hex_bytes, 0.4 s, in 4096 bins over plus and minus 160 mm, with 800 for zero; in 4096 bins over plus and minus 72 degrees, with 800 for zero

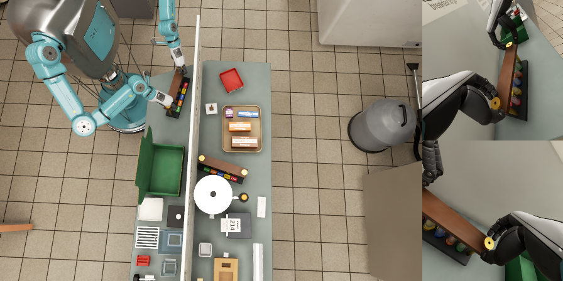R -214 1365 525, 0 100 0, 95 0 -33, 35, tips 15 22 124, 24 71 125, 6 71 125. L -159 1365 730, -1 100 1, -49 -1 87, 35, tips 16 -22 124, 24 -72 126, 6 -72 126. Base. Camera 1504, 0 97 25, 100 0 0

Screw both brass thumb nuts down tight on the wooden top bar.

7FE7FE806803802420A3B8008008008008008008008008008007FA7F38058083E8A35800800800800800800800800800800800800
